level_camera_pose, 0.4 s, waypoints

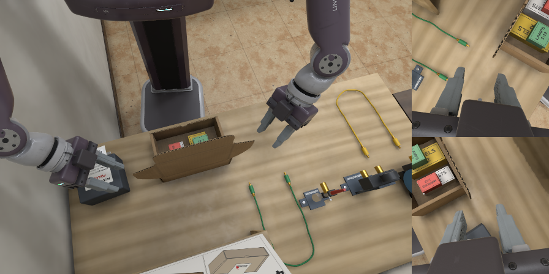R -209 545 112, 55 82 -14, -6 -13 -99, 45. L 174 545 221, -28 89 -36, -60 13 79, 45. Base. Camera 729, 1 93 37, 100 -2 0
R448636278555582486494487401045 L544636305472589464440513579045 B500500500

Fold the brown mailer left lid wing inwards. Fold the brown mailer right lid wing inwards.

R453637279553585505518495402030 L538637304464591480461505592030
